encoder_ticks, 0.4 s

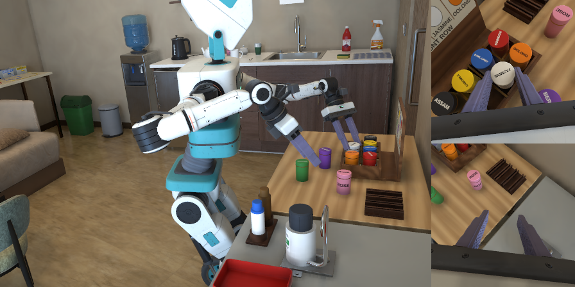R joints 95 111 -77 132 -81 69 2, 371 -395 1011, 54 20 -82, 34 -94 0, 60. L joints 62 22 -58 89 -116 73 -3, 569 -14 893, 30 -49 -82, -86 -52 0, 46. Torso joints 325. Base. Camera 262 -1450 1459, -14 93 -35, 99 12 -8
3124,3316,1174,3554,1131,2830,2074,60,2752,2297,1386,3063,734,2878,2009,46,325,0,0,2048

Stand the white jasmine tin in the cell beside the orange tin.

3124,3316,1174,3555,1131,2830,2074,60,2741,2298,1379,3062,723,2865,2004,57,325,0,0,2048
